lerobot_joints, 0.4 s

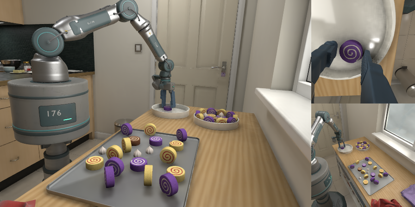R joints -83 58 85 0 37 -24, 108 621 32, 0 0 -100, -96 -29 0, 56. Torso joints 231. Base. Camera 1081 -135 335, -79 56 -23, 57 82 3
{"j1.pos": -82.9, "j2.pos": 57.9, "j3.pos": 85.1, "j4.pos": -0.1, "j5.pos": 36.8, "j6.pos": -23.6, "grip.pos": 62, "t1.pos": 230.7, "forward.pos": 0.0, "left.pos": 0.0, "turn_left.pos": 0.0}

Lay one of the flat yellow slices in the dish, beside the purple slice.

{"j1.pos": -81.4, "j2.pos": 50.9, "j3.pos": 90.5, "j4.pos": -0.1, "j5.pos": 38.3, "j6.pos": -24.1, "grip.pos": 62, "t1.pos": 230.8, "forward.pos": 0.1, "left.pos": -0.1, "turn_left.pos": 0.0}
